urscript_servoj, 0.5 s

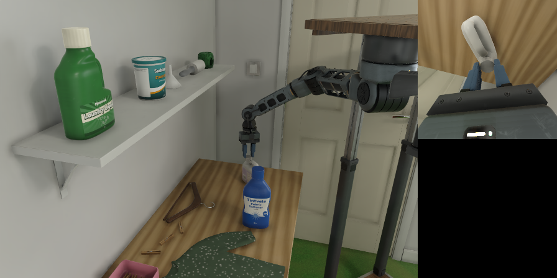R joints 112 86 -125 65 -77 56 -124, 355 -640 148, 1 0 -100, 96 -27 1, 31. Torso joints 492. Camera 1202 634 873, -40 -83 -39, -90 44 -2
servoj([1.9523, 1.5011, -2.1855, 1.1303, -1.3451, 0.9826, -2.1677])
rq_move(172)
set_torso([0.492])

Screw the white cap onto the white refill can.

servoj([1.9460, 1.5033, -2.2037, 1.1273, -1.3321, 0.9709, -1.1309])
rq_move(254)
set_torso([0.490])
